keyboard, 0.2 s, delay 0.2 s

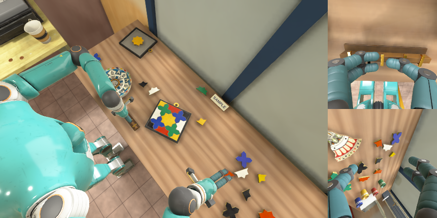R 187 640 -84, 65 76 8, 57 -55 61, 96, tips 0 -59 145, 12 58 146, -12 51 146. L -228 793 236, 1 100 -1, 65 -1 -76, 12, tips 0 15 129, 12 -14 130, -12 -14 130. Base. Camera 1636, -2 94 33, 100 3 0

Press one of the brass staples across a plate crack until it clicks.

R> x1 L> x3 thumb 0 -4 1 index 0 4 0 middle 0 3 0
